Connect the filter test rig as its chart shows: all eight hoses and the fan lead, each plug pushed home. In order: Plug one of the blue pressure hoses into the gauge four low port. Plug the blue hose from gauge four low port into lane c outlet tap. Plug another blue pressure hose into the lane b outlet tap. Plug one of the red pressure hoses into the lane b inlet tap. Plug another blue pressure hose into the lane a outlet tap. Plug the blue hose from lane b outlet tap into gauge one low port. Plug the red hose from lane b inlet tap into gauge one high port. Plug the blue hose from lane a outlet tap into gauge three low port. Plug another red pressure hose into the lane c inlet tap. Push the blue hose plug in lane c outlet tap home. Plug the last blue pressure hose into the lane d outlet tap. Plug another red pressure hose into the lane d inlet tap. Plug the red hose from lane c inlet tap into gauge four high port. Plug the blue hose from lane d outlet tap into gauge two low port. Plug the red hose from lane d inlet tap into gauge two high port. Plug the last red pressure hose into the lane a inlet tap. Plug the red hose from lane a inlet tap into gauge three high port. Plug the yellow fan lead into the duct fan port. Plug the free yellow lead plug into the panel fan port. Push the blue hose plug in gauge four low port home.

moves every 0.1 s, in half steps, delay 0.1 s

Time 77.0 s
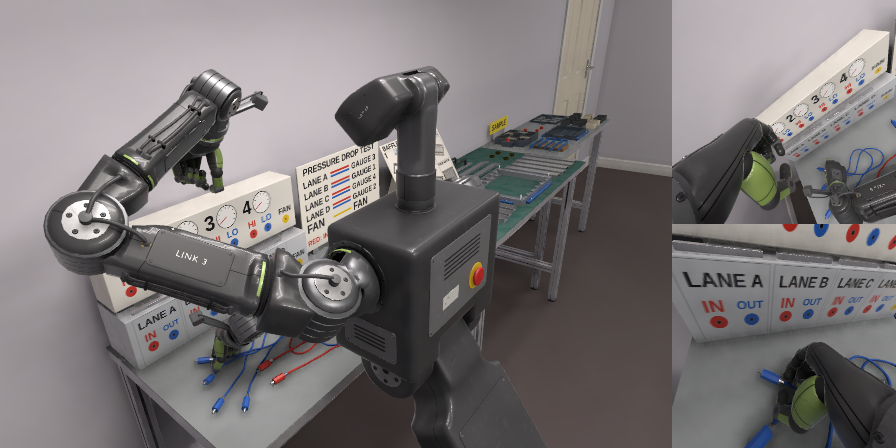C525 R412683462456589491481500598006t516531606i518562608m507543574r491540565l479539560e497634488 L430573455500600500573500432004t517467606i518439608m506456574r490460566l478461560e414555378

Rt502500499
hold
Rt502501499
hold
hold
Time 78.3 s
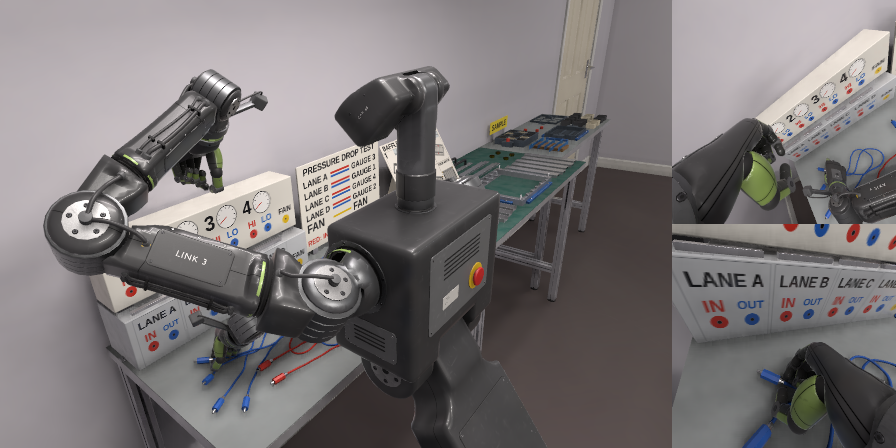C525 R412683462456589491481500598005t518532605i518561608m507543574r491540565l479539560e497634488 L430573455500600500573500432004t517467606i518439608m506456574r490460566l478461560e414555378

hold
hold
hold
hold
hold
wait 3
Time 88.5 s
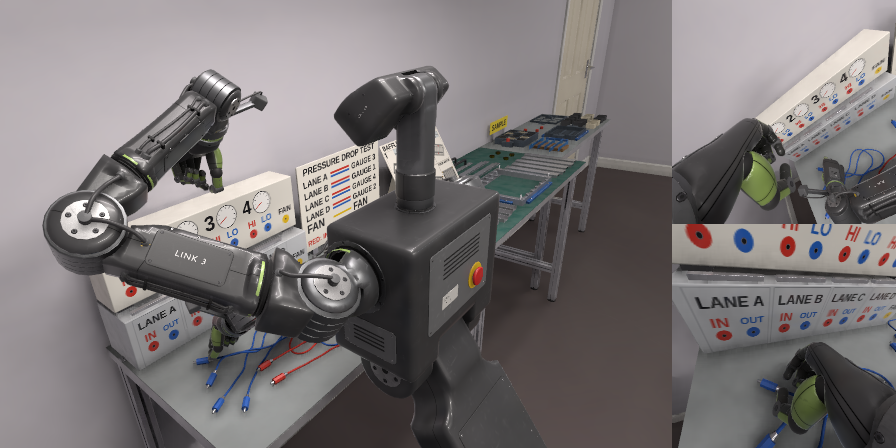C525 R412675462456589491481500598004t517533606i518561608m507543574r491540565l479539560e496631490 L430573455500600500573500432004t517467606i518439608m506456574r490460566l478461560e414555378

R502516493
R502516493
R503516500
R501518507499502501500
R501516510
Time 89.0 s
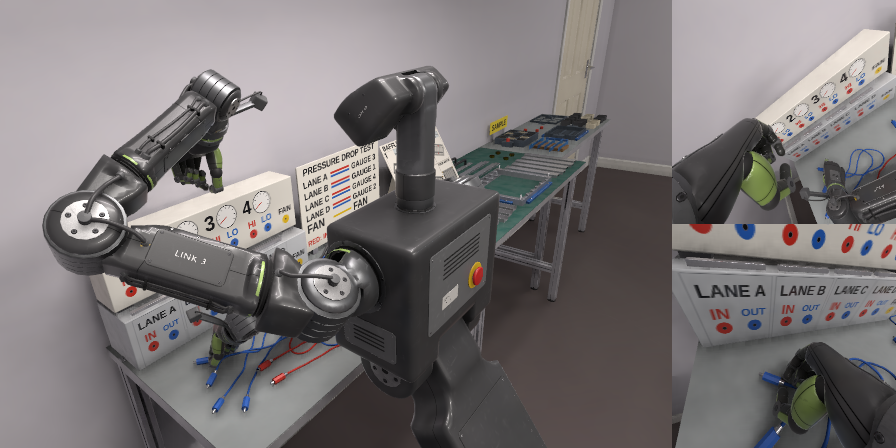C525 R411680461455589492482500598004t517533606i518561608m507543574r491540565l479539560e497633488 L430573455500600500573500432004t517467606i518439608m506456574r490460566l478461560e414555378

R500512506500500500500
R496506501
R492500497
R493498498
hold
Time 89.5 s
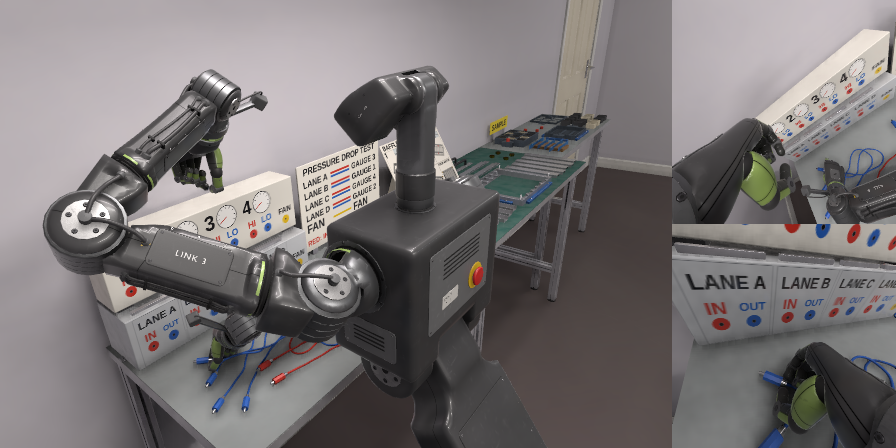C525 R410683462455589492483500598004t517533606i518561608m507543574r491540565l479539560e496633486 L430573455500600500573500432004t517467606i518439608m506456574r490460566l478461560e414555378

hold
Rt501504500i501495500
hold
Rt500504500i500495500
Rt500500499i500498499
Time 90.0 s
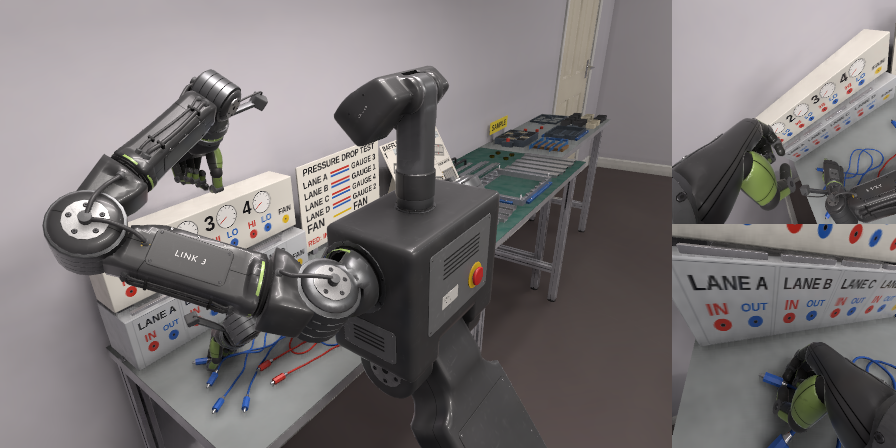C525 R409682462455589492482500598000t518535607i519558608m507543574r491540565l479539560e496633486 L430573455500600500573500432004t517467606i518439608m506456574r490460566l478461560e414555378

Rt500504497i501494497m500500498r499500499l500500498
Rt501509495i502490494m500500497r500500497
R503496500t501511495i502489494m500500497l501500497
R503484500t501510495i502491495m500500497r500500497
R503470500m500500497r500500497l501501498
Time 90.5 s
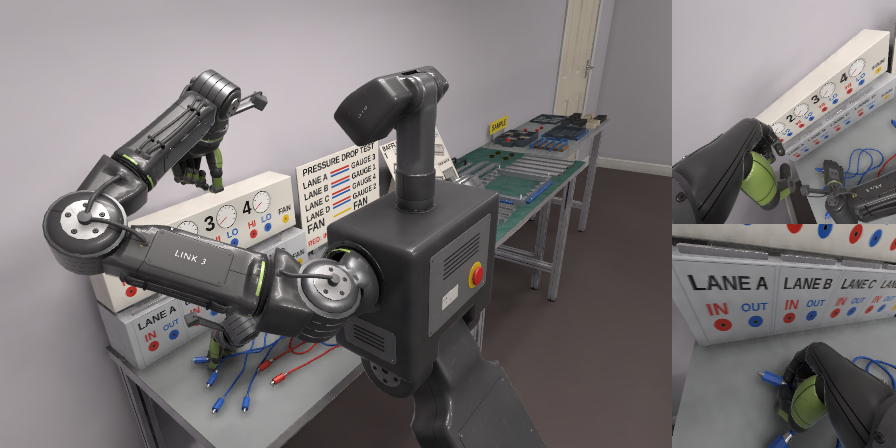C525 R409682462455589492482500598000t518538605i519554607m507543571r491540563l479539557e496633486 L430573455500600500573500432004t517467606i518439608m506456574r490460566l478461560e414555378

R503460500i502491495m500500497l500500498e491482511
R503458500m500500497r500500497l500500498
R503472500t501506498i499494497m500500497l500500498
Rt501504499i497496498m500500497r500501497l500501498
Rm500500497l500501498
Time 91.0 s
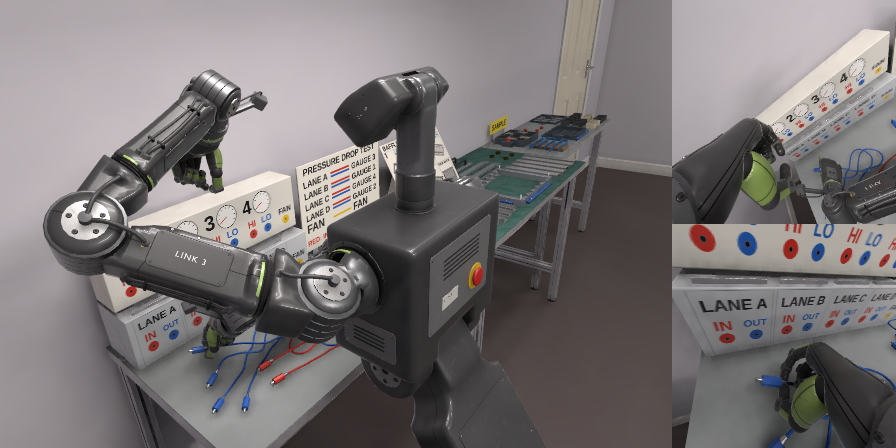C525 R409674462455589492482500598000t517538605i521555607m507543566r491540559l479540554e495630488 L430573455500600500573500432004t517467606i518439608m506456574r490460566l478461560e414555378

Ri500495498m500501498l500501498
Rr499501499l500501498
hold
Re490478507
Ri501494497m500501499r500501499e481456515
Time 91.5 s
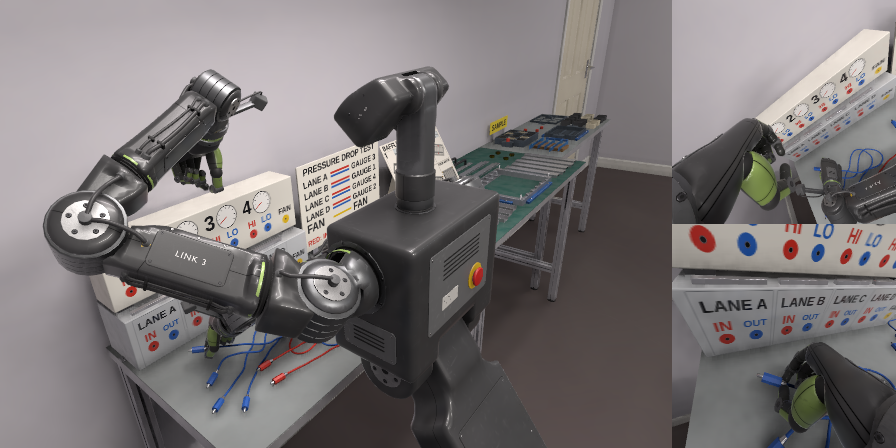C525 R409674462455589492483500598000t517537606i519555608m507544563r490541557l478542551e494628489 L430573455500600500573500432004t517467606i518439608m506456574r490460566l478461560e414555378

Rt501506497e478448515
R501498499t502507496i502493496r500502499e480450508
Rt501505497i501494497e480446505
R503496500t502506497
Rt502507497i501493496e494484500
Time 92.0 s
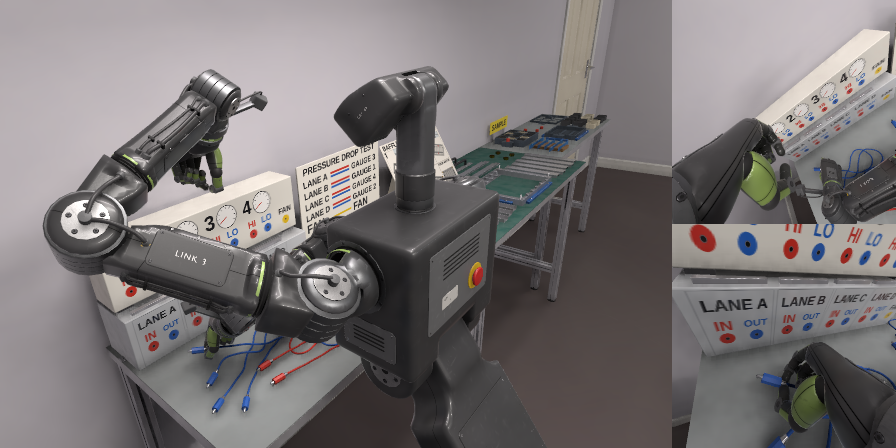C525 R409674462455589492483500598000t517537606i519554608m507545562r490543556l478542551e489616491 L430573455500600500573500432004t517467606i518439608m506456574r490460566l478461560e414555378

Rt501506497i501495497
hold
hold
hold
hold
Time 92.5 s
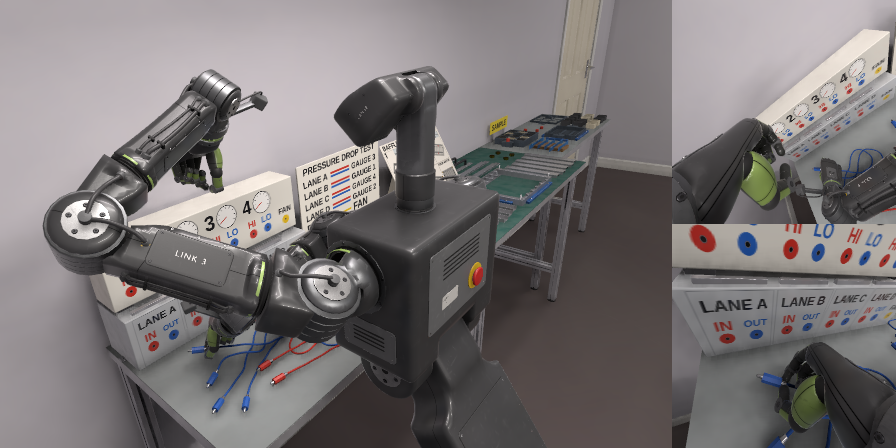C525 R409674462455589492483500598000t517537606i519555608m507545562r490543556l478542551e489615492 L430573455500600500573500432004t517467606i518439608m506456574r490460566l478461560e414555378

R511472509497502500500e507506513
R522446523496508498500e510492531
R540434548492520500500i501494497e516476551
R556434568487530501500t502507496i502493496e528476567
R567440582484534501500t502509496i502492496e540484575
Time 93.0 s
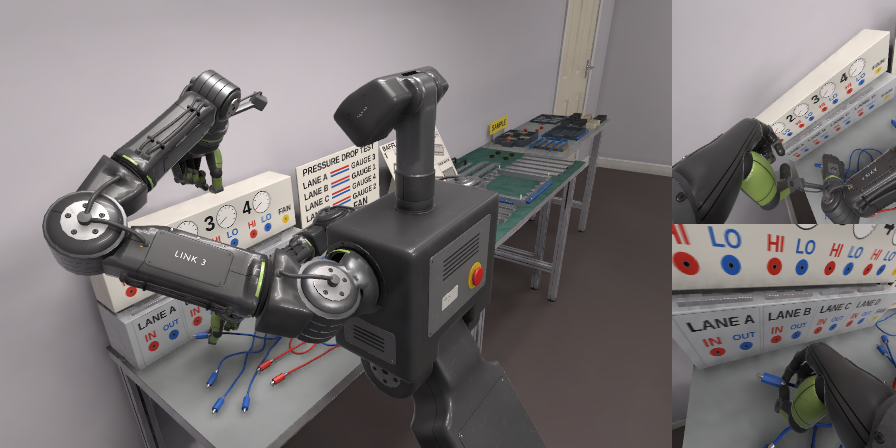C525 R415663469454589492493505600000t517537606i519554608m507545562r490543556l478542551e493612503 L430573455500600500573500432004t517467606i518439608m506456574r490460566l478461560e414555378

R570446588483534500500t502510495i502491495e549490575
R570452591483534502500t502511495i501490494e555492572
R570458594483536502500t502512494i500488493e562498568
R570462594484536504500e566498564
R570464597484534504500e571496560
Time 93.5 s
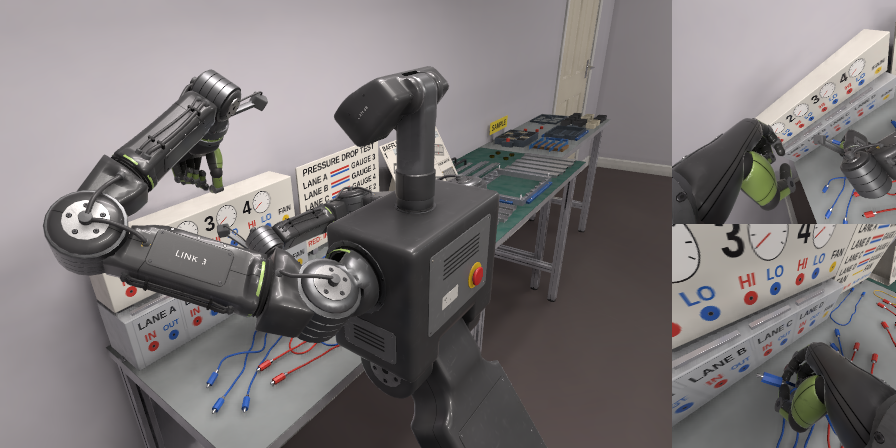C525 R433650494450586494525521595000t517538606i519554608m507545562r490543556l478542551e509610523 L430573455500600500573500432004t517467606i518439608m506456574r490460566l478461560e414555377

R567466599486534505500e575496556
R564470602486536508500e576496549
R558474605486536508500t502510495i502490494e577494543
R550476605486534508500t502506497i502493496
R533484604488530508500t502505498i501494497
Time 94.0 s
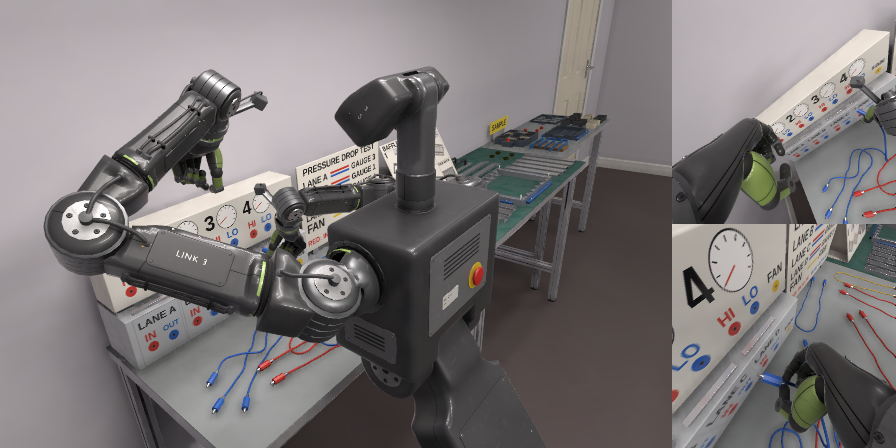C525 R449641522443582499551536578000t517538606i520554608m507545562r490543556l478542551e529609536 L430573455500600500573500432004t517467606i518439608m506456574r490460566l478461560e414555377

R516492598493526507500
R497498572496516504500
R486502543
R488502519t501507496i501493496
Rt501506497i501494497
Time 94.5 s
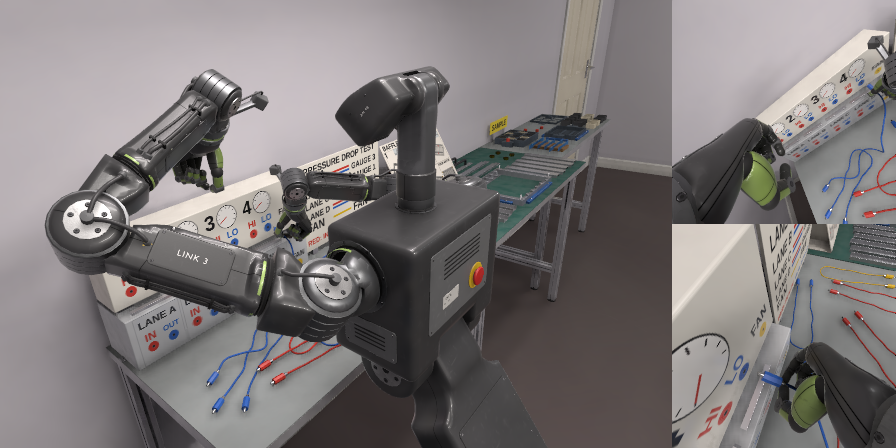C525 R450641542440580504561543567000t517537606i519554608m507545562r490543556l478542551e534609538 L430573455500600500573500432004t517467606i518439608m506456574r490460566l478461560e414555377

hold
hold
hold
hold
hold
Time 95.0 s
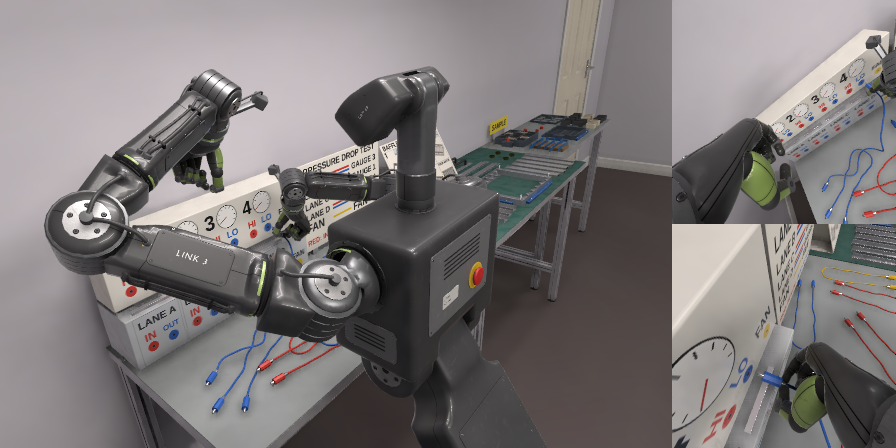C525 R450641542440580504561542567000t517537606i519554608m507545562r490543556l478542551e534609538 L430573455500600500573500432004t517467606i518439608m506456574r490460566l478461560e414555377

hold
hold
hold
hold
hold
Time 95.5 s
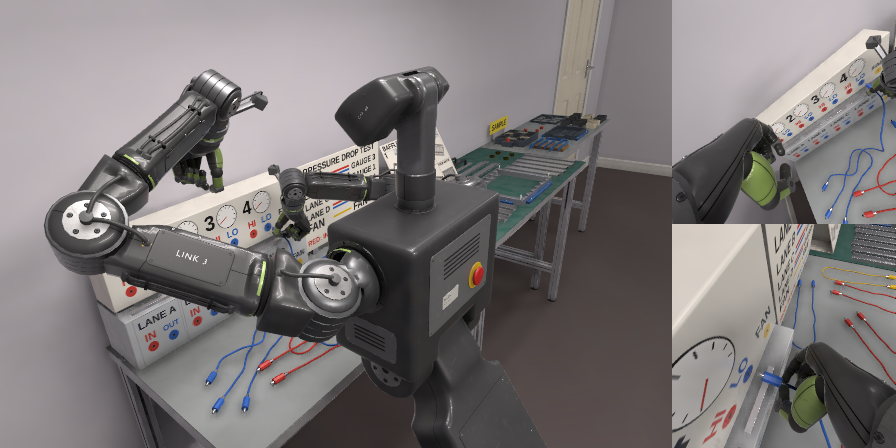C525 R450641542440580504561542567000t517537606i519554608m507545562r490543556l478542551e534609538 L430573455500600500573500432004t517467606i518439608m506456574r490460566l478461560e414555377

R493500501
R486502502
R489502503
R494498503
R496498504
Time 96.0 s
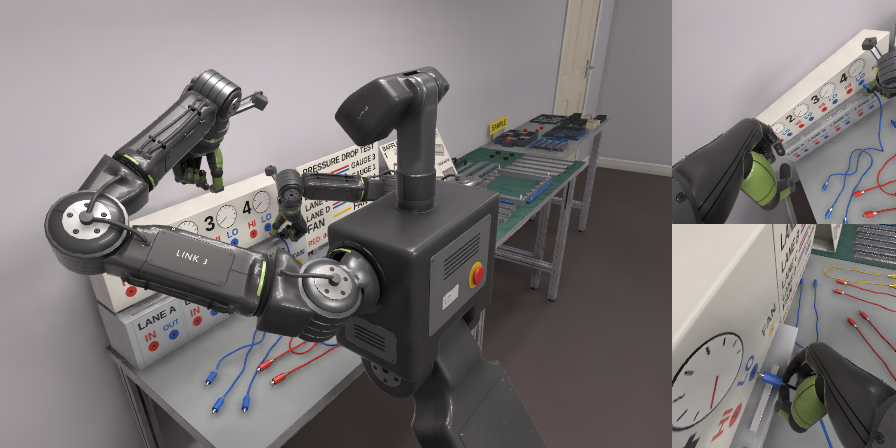C525 R447642543440580504561542567000t517537606i519554608m507545562r490543556l478542551e532609537 L430573455500600500573500432004t517467606i518439608m506456574r490460566l478461560e414555377

R496496504
R498492504
R501488501
R501486501t502507497i501493496e500488503
R501484501t502509496i502492495
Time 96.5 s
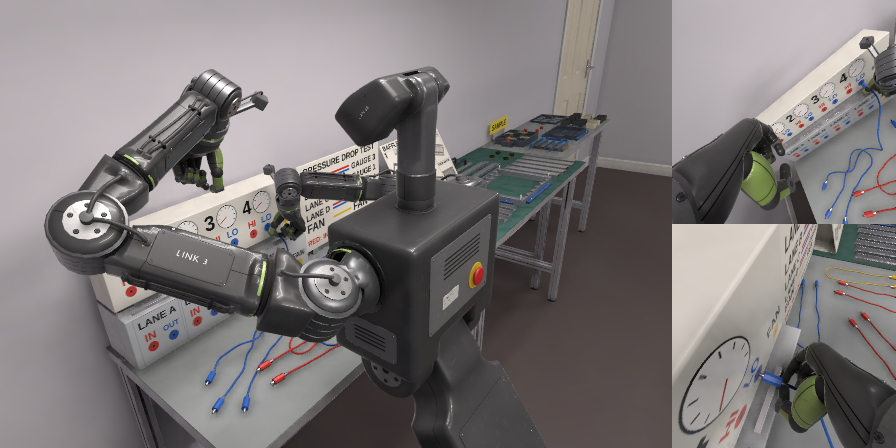C525 R446640543440580504561542567000t516537606i519554608m507545562r490543556l478542551e531607537 L430573455500600500573500432004t517467606i518439608m506456574r490460566l478461560e414555377

R500484503t502510495i502491494
R500484503t502511494i502489493
Rt502511494i502487492
Rt502512494
hold
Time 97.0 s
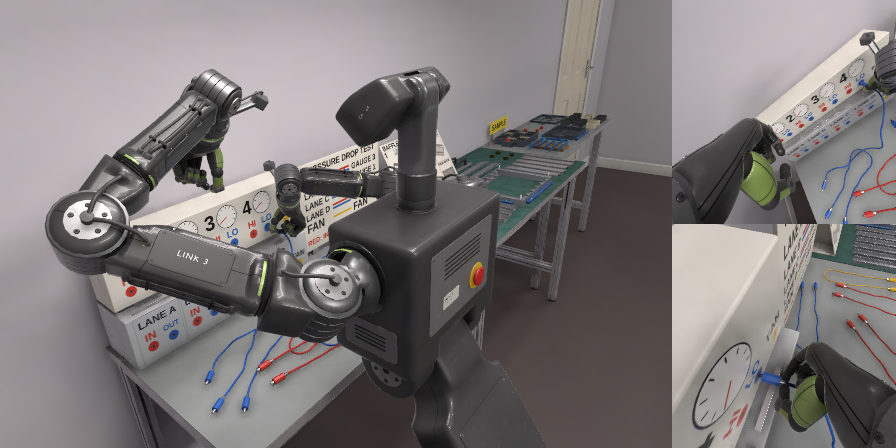C525 R447638544440580504561542567000t517539605i519555609m507545562r490543556l478542551e531606537 L430573455500600500573500432004t517467606i518439608m506456574r490460566l478461560e414555377

R499494501
hold
hold
R494492503
R490490504
R487488507
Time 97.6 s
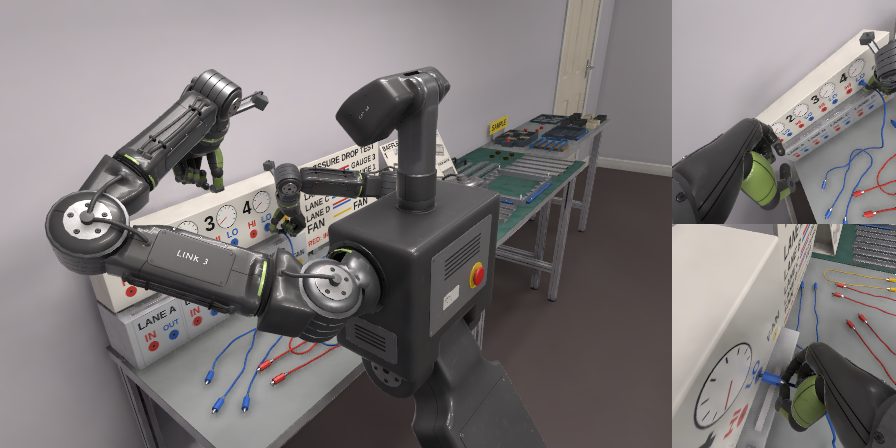C525 R446638544441580504561542567000t517539605i518555609m507545562r490543556l478542551e530606537 L430573455500600500573500432004t517467606i518439608m506456574r490460566l478461560e414555377

R484490509
R483490514
R484490515
R485490514
R485490514
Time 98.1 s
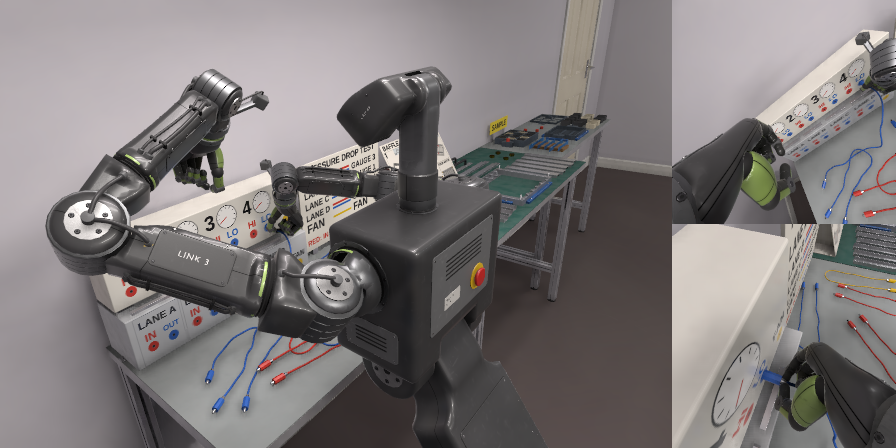C525 R445637544441581504561542567000t516540605i518556609m507545562r490543556l478542551e528606536 L431572455500600500573500432004t517467606i518439608m506456574r490460566l478461560e414555378

hold
hold
R493492507
R501494501
R507496499
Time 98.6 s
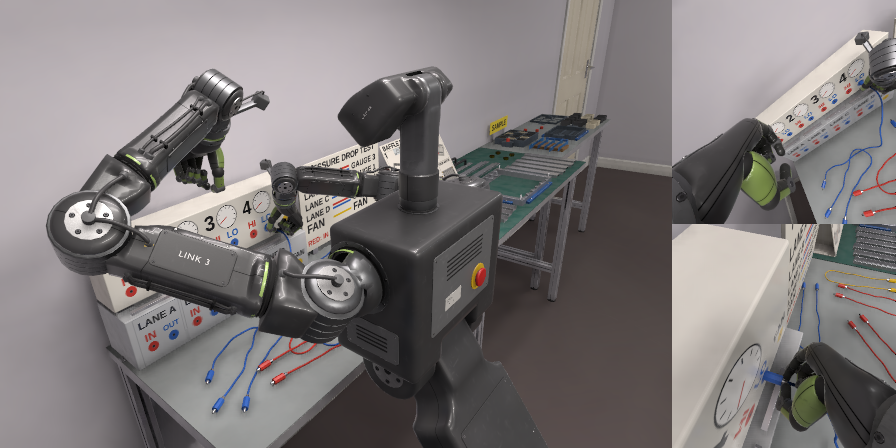C525 R445637544440580504561542567000t516540605i518556609m507545562r490543556l478542551e529606537 L431572455500600500573500432004t517467606i518439608m506456574r490460566l478461560e414555377

R510496496
hold
hold
hold
hold
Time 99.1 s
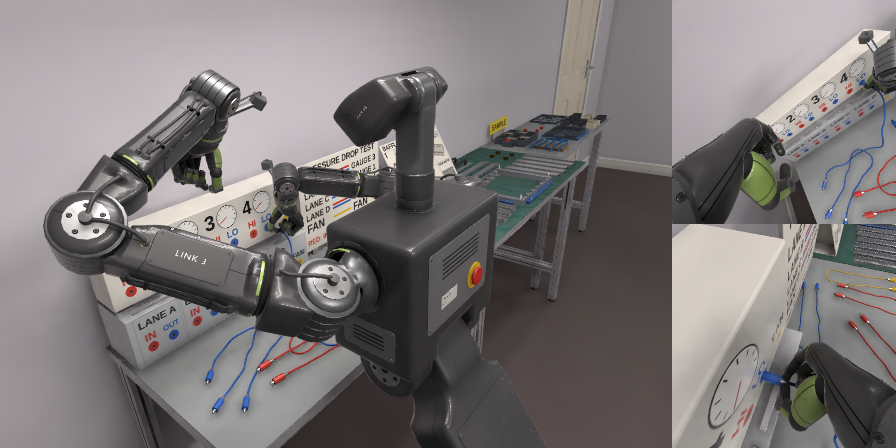C525 R445637544440580504561542567000t517540605i518556609m507545562r490543556l478542551e530606537 L430573455500600500573499432004t517467606i518439608m506456574r490460566l478461560e414555377

hold
hold
R503498497
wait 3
Rt502510495m500500501
Rt502503497i502494494m500499504r500499502l501499502
Rt501495500i500503497m500499506r500498507l500499504
Rt500490503i499508499m500498508r500498506l501498507
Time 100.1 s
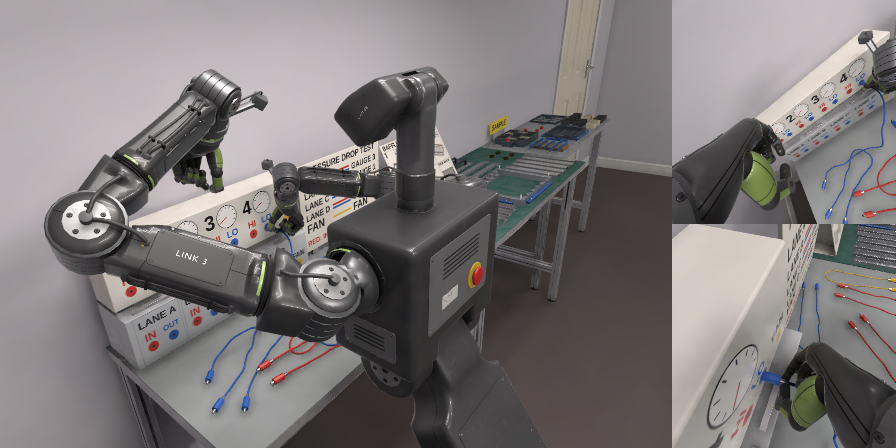C525 R445637544440580504561542567000t518539605i519556609m507544565r490543557l479541552e530606537 L430573455500600500573500432004t517467606i518439608m506456574r490460566l478461560e414555377

R504496499t499490504i499509500m500499508l501498506
Rt499494501m500500502r500500502l500499504
Ri500502500m499501503r500500502l500500502
Rr500500502
R504490496500498500500i500499500m500500502r500500502
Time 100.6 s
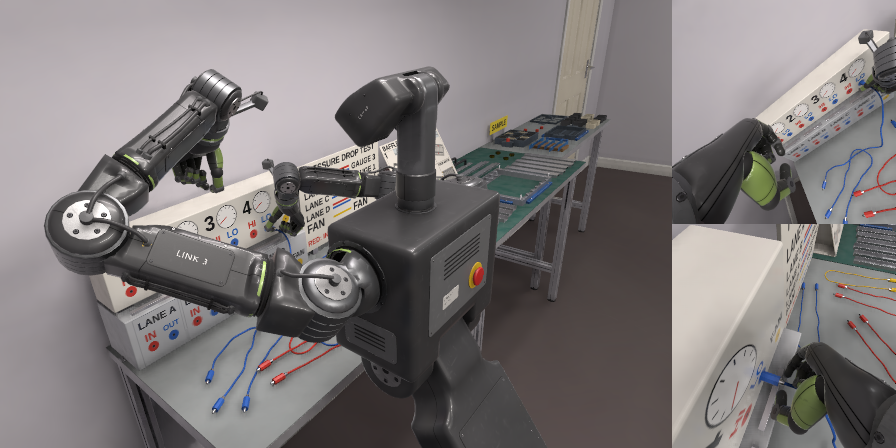C525 R446637544440580504561542567010t517529607i518565608m506543574r490541564l479539559e530606537 L430573455500600500573500432004t517467606i518439608m506456574r490460566l478461560e414555377

R516470488501492499500
R520456475504480499500r500499501
R513456455506462497500r500499501
R502464438509446495500
R489478428509440495500
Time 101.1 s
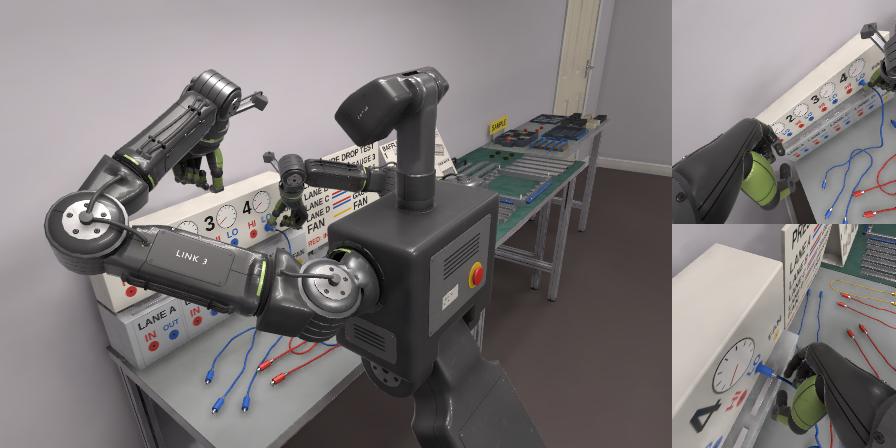C525 R448629536442581494546539580009t517529607i518564608m506543574r490540566l479539559e533603539 L430573455500600500573500432004t517467606i518439608m506456574r490460566l478461560e414555377

R479492423510440496500t500501499i500499499e490488498
R475500422511440497500t501505498i501495498m500500499r500500499l500500499
R472506421510440499500t500501499i500499499m499500500r500501500l501500500
R472512421511442500500t501505498i501495498m500500499r500500499l500500499
R472516421510444502500t500499501i500500501m500500501r500500501l500500501
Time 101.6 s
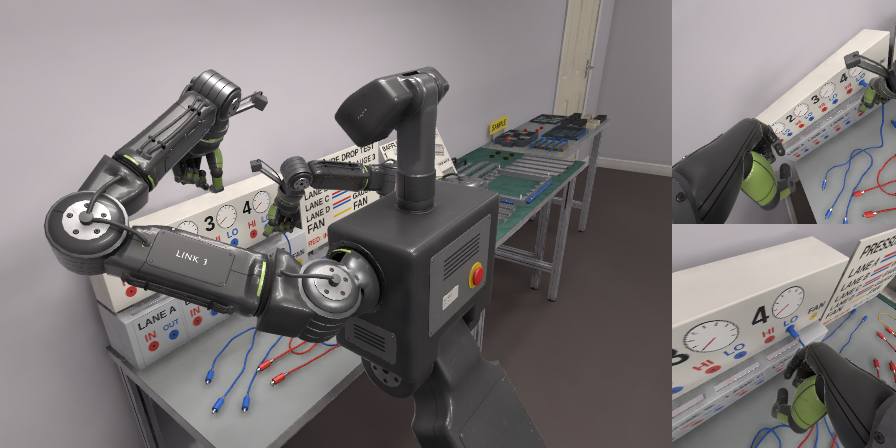C525 R442629515455585473496529596005t518532605i518562607m506543574r490540565l479539559e529602537 L430573455500600500573500432004t517467606i518439608m506456574r490460566l478461560e414555377

R470522419510442502500t500504499i500496499m500500499r500500499l500500499
R468526423510444505500t500499501i500501501m500500501r500500501l500500501e478510488
R468530423510444507500t500504499i500496499m500500499r500500499l500500499
R468532423508444506500t500498501i500502501m500500501r500500501l500500501
R468538423508446506500
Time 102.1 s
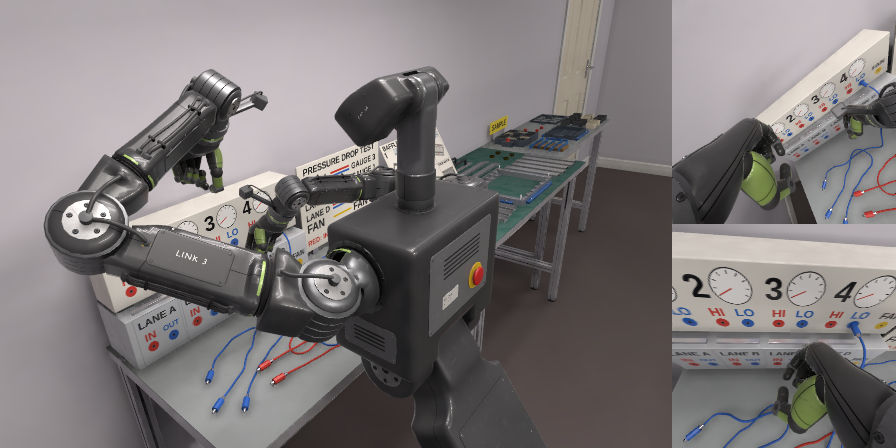C525 R434637493471587461445519582001t518535605i518559606m506543573r490540565l478539559e522606533 L430573455500600500573500432004t517467606i518439608m506456574r490460566l478461560e414555377

R467542424508446509500
R467546424507446510500t500499501
R468550426504448510500e471524475
R467554427504448510500e468520472
R467558430504450510500
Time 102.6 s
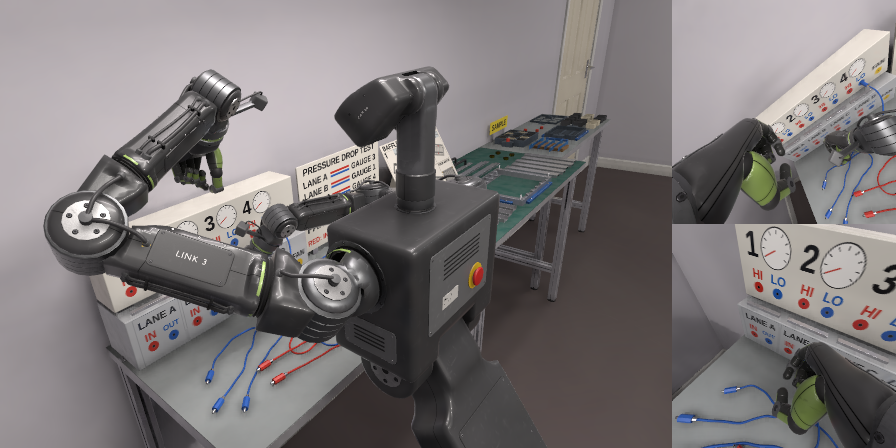C525 R425650472487589456411509545004t518533606i518561607m506543574r490540566l478539560e514613526 L430573455500600500573500432004t517467606i518439608m506456574r490460566l478461560e414555377

R469564433503450511500
R473570437501454510500
R476574446500462508500
R481570457501472507500
R489554477501486504500
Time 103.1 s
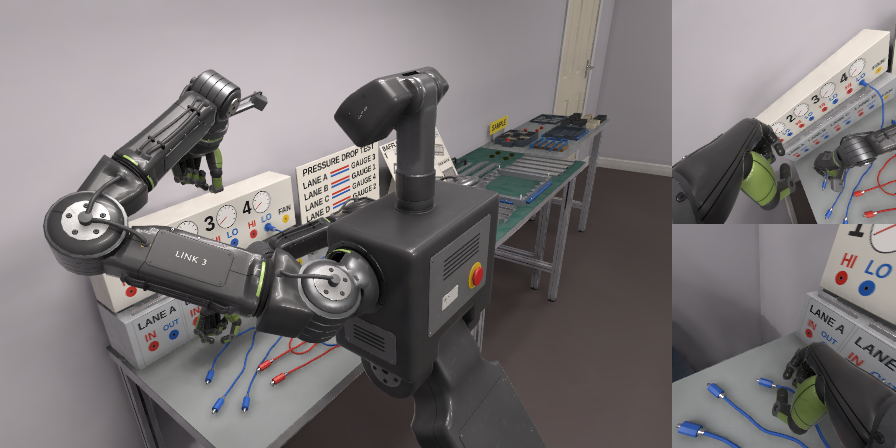C525 R417671453500589455400501501004t518533606i518561607m506543574r490540566l478539560e506621515 L430573455500600500573500432004t517467606i518439608m506456574r490460566l478461560e414555377

R497536491499496501500
R501516499
R503504500
hold
hold
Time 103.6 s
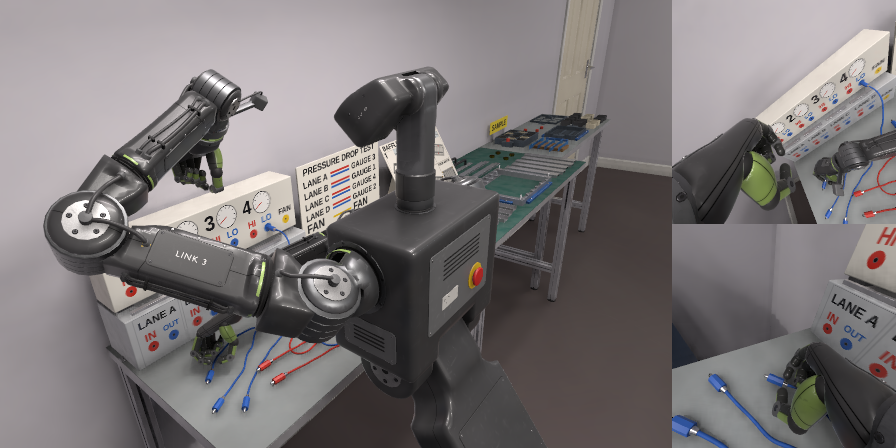C525 R417676452501589454400500499004t518533606i518561607m506543574r490540566l478539560e506624513 L430573455500600500573500432004t517467606i518439608m506456574r490460566l478461560e414555378

hold
R500506508500506500500
R497514514501510501500
R497518511
R494518503e495502491
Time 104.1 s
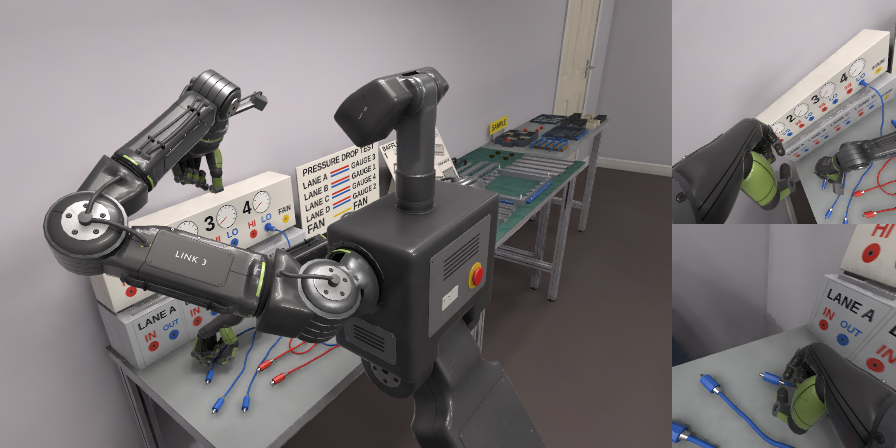C525 R416679454498589455400500504004t518533606i518561607m506543574r490540566l478539560e506626512 L430573455500600500573500432004t517467606i518439608m506456574r490460566l478461560e414555377

R494516500500502500500
R496512498
R499506493
R502500487
R503498492
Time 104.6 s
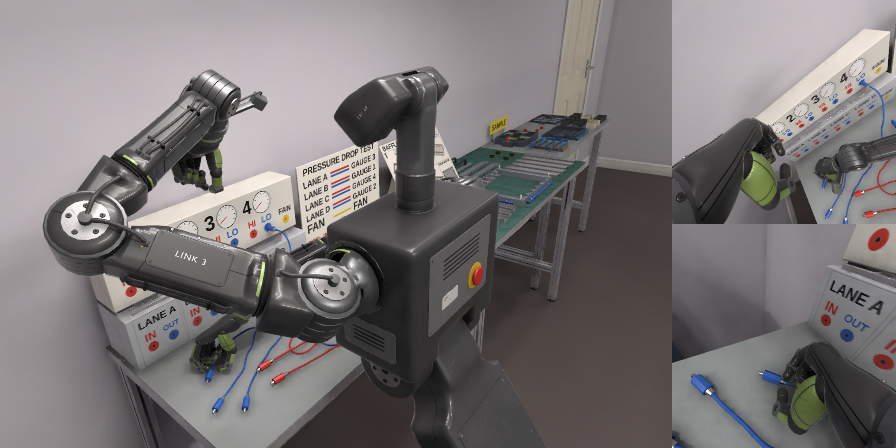C525 R414682453498589455400500504004t518533606i518561607m506543574r490540566l478539560e505626510 L430573455500600500573500432004t517467606i518439608m506456574r490460566l478461560e414555377

hold
hold
Rt500505500i500496501
hold
Ri500495500
Rt500498499i500499499
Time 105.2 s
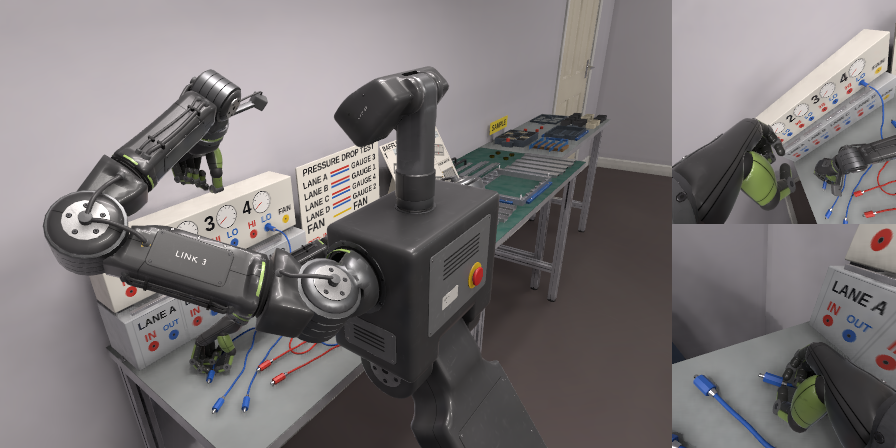C525 R414682452498589455400500505000t518536607i518559609m506543574r490540566l478539560e505627510 L430573455500600500573500432004t517467606i518439608m506456574r490460566l478461560e414555377

Rt500503497i501494496m500500499r500500499l500500499
Rt501508495i502490494m500500497r500500497l501500497
R501496499t501512494i502488493
R501484499m500500497r500500497l501501497
R503470500t501510495i502491495m500500497r500500497l501500498
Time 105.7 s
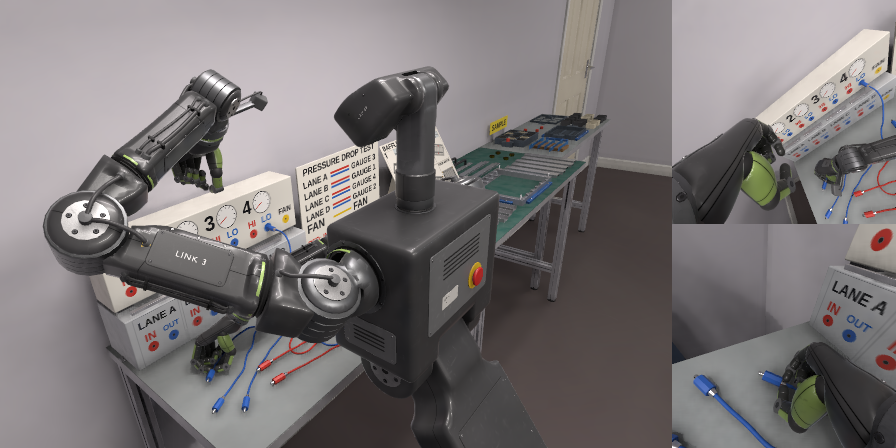C525 R414682452498589455400500505000t518538605i519555606m506543571r490540563l479539557e505626510 L430573455500600500573500432004t517467606i518439608m506456574r490460566l478461560e414555377

R504460502m500500497r500500497l500500498
R503458500m500500497r500500497l500500498
R503470497t501510495i501490495m500500497r500500497l500500498
Rt501510494m500500497l500501498
Ri501489494m500500497r500501498l500501498
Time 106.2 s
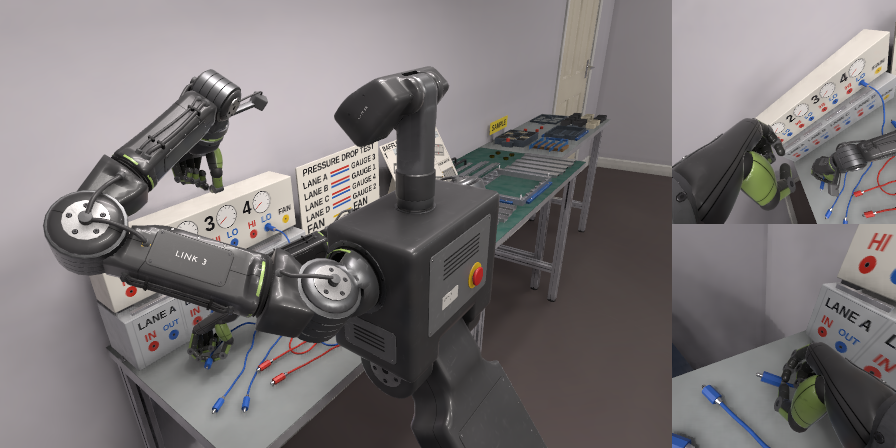C525 R414674452498589455400500505000t517538605i519554607m506543566r490540559l479540554e504623512 L430573455500600500573500432004t517467606i518439608m506456574r490460566l478461560e414555377

hold
R504494502t501507497i501493497m500501498r500501498l500501498
R507476504499506499500t501504498i501495498
R511456512499514499500t501505498i501495498m500501499r499501499
R522448523499532493500m500501499e512480524
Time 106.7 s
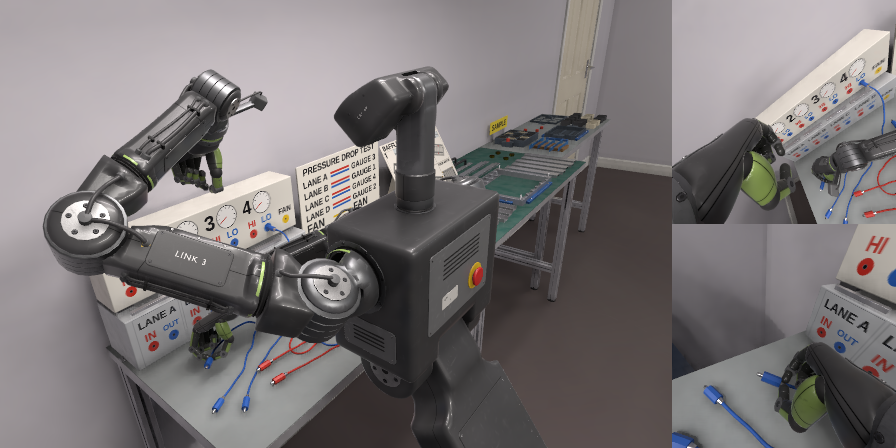C525 R415671453497589455400501508000t517537606i519554607m506544563r491541556l478541551e505622514 L430573455500600500573500432004t517467606i518439608m506456574r490460566l478461560e414555377

R530448532497550489500r499502499e516484526
R533454538496558490500t501506497i501494497e518494522
R534464542495560489500t501508496i501493496
R536474543493562490500t501509495i501492495
R537482545493562490500t502510495i502491495
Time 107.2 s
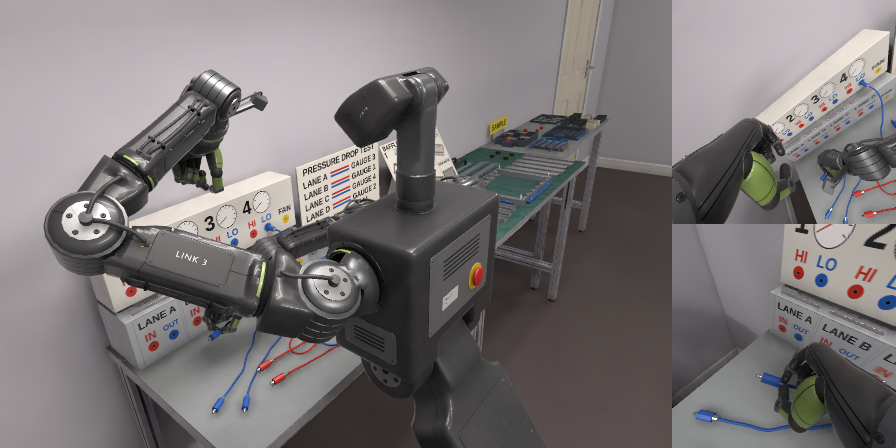C525 R422659463483588456416510553000t517537606i519554607m506545562r490543556l478542551e510621520 L430573455500600500573500432004t517467606i518439608m506456574r490460566l478461560e414555377

R537488545490562490500t502511494i502490494
R537492545489560491500t502512493i501488493e507506502
R538498546490560493500t502512493
R535502549490562493500
R534508548489562494500
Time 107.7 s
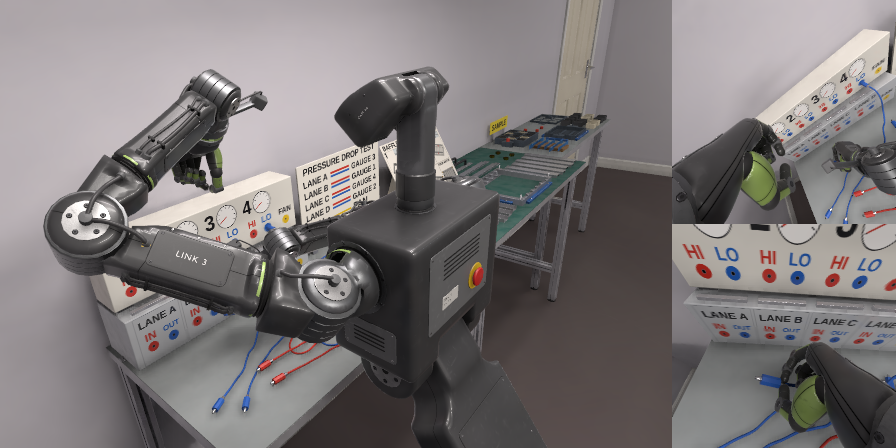C525 R430656476465586464460521589000t517538606i521553607m506545562r490543556l478542551e513624520 L430573455500600500573500432004t517467606i518439608m506456574r490460566l478461560e414555377

R533510546489562497500e509520495
R533516549487562498500
R530520552487560498500
R527526552489560500500
R524528552489560503500e513526490
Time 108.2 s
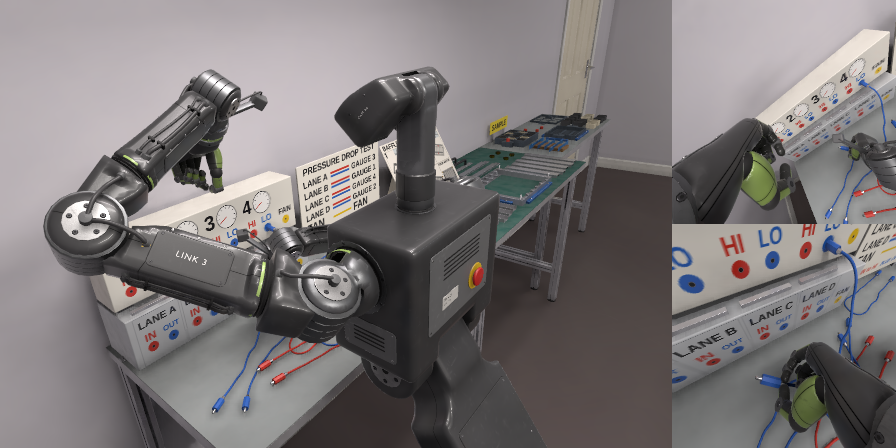C525 R437660490449584479515532594000t517538606i521553607m506545562r490543556l478542551e517631518 L430573455500600500573500432004t517467606i518439608m506456574r490460566l478461560e414555377

R518534554490558504500e513524490
R511538558490556504500e510524488
R500542558493550504500e506520486
R491542555496540504500e500514489
R486532543497522503500
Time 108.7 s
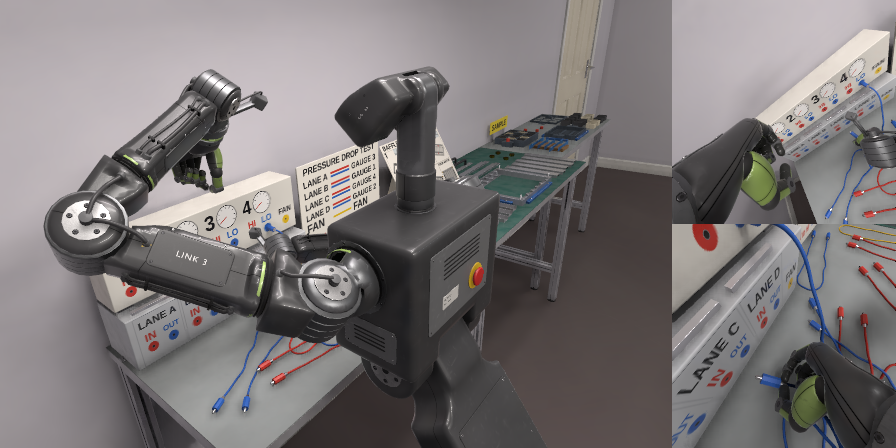C525 R439671506441581501557541572000t517538606i521553607m506545562r490543556l478542551e519637515 L430573455500600500573500432004t517467606i518439608m506456574r490460566l478461560e414555377

R485522531
R490510515
R498500504501500501500
hold
hold
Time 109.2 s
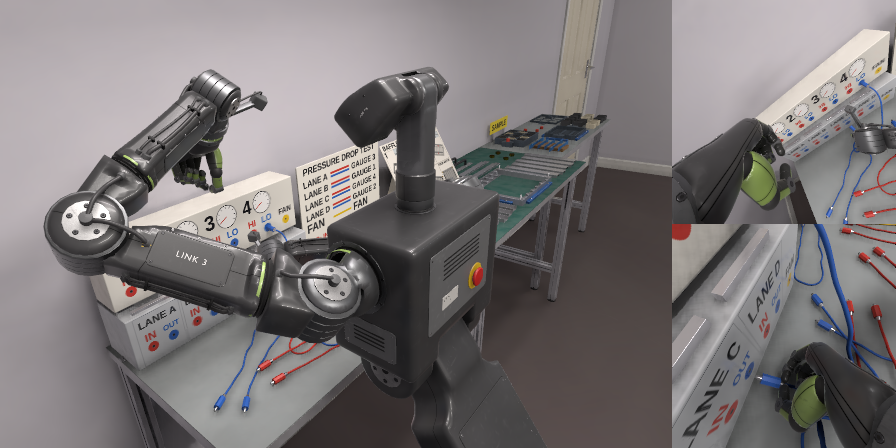C525 R436675512440580504561542567000t517538606i521553607m506545562r490543556l478542551e519637515 L430573455500600500573500432004t517467606i518439608m506456574r490460566l478461560e414555377

hold
R500502508
R498504516
R498502513
R498500507
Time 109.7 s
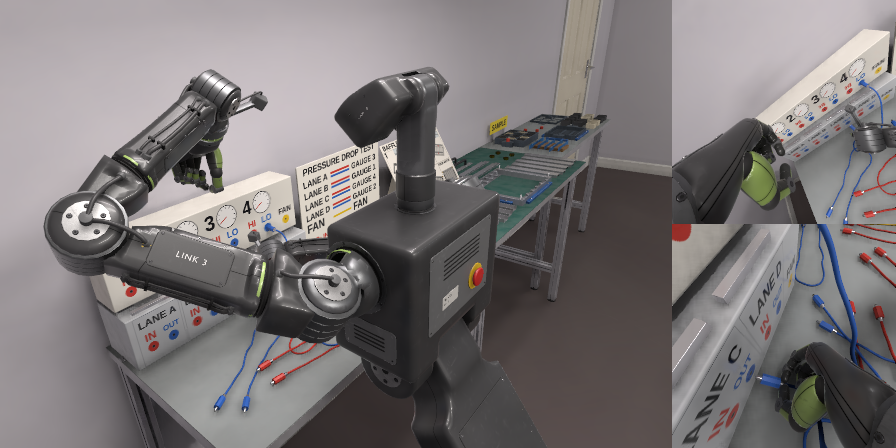C525 R435676514440580504561542568000t517538606i521553607m506545562r490543556l478542551e519637515 L430573455500600500573500432004t517467606i518439608m506456574r490460566l478461560e414555377

R497498506
R497496506
R497492503
R500488500
R501484499
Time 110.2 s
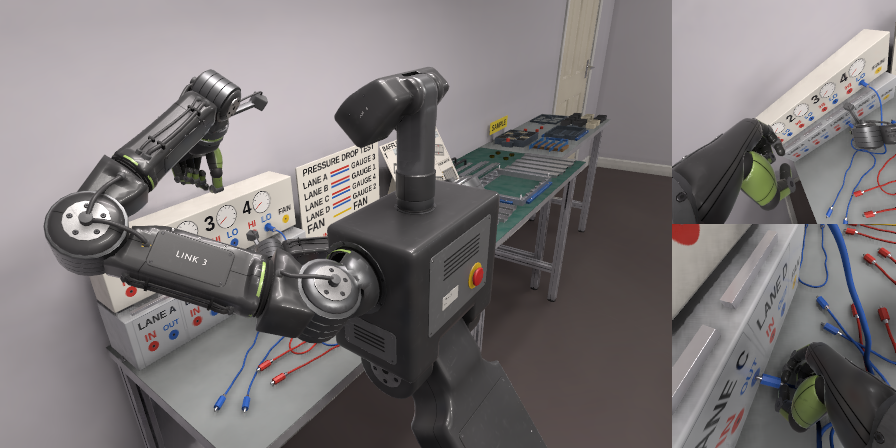C525 R434675515440580504561542568000t516538606i521553608m506545562r490543556l478542551e518636515 L430573455500600500573500432004t517467606i518439608m506456574r490460566l478461560e414555377

R500484500
R499482499
R497482500
hold
R497490503
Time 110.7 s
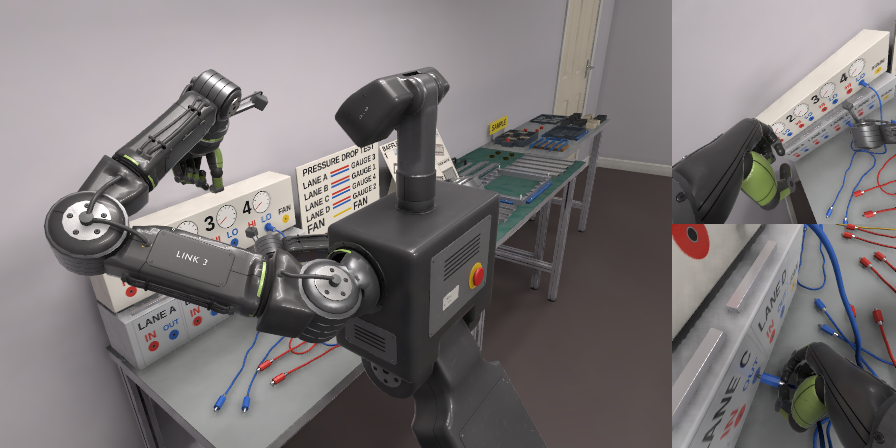C525 R434673514441580504561542567000t517538606i520554608m506545562r490543556l478542551e518636515 L430573455500600500573500432004t517467606i518439608m506456574r490460566l478461560e414555377

hold
hold
hold
R493490507
R490488510
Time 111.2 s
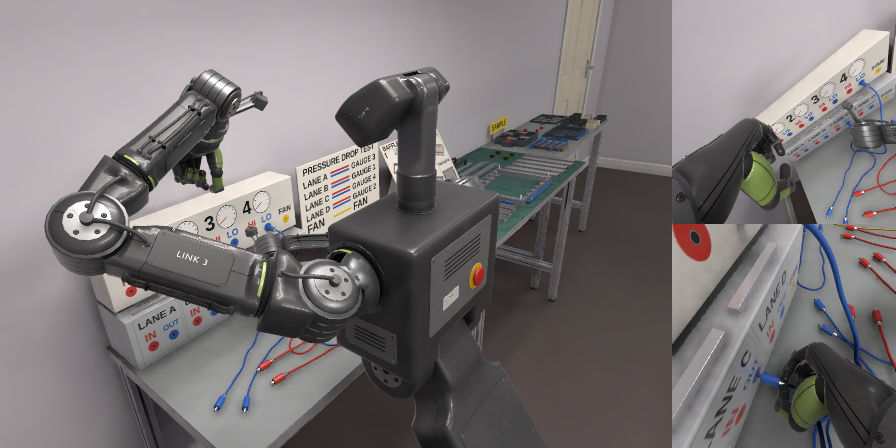C525 R434673514441580504561542567000t517538606i520554608m506545562r490543556l478542551e517635515 L430573455500600500573500432004t517467606i518439608m506456574r490460566l478461560e414555377

R487488512
R484490512
R483490514
R481488515
R483490514
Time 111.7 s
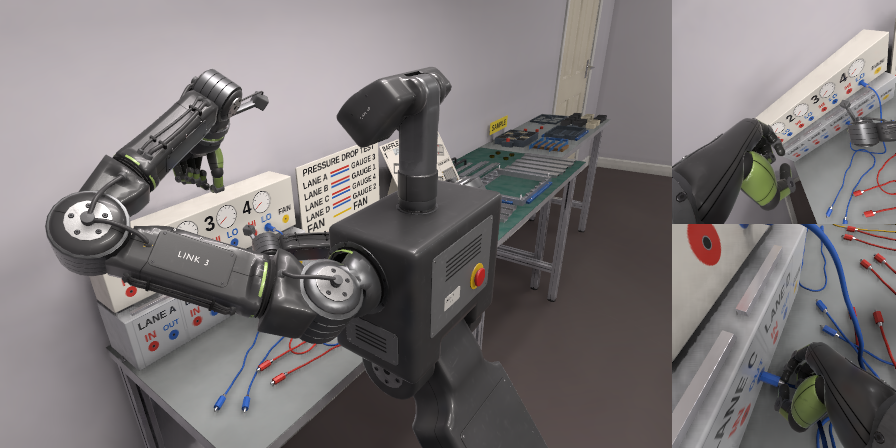C525 R433672515441581504561542567000t517538606i520555609m506545562r490543556l478542551e516634514 L430573455500600500573500432004t517467606i518439608m506456574r490460566l478461560e414555378

R481488515
hold
R484488515
R491490511e500490508
R498492507
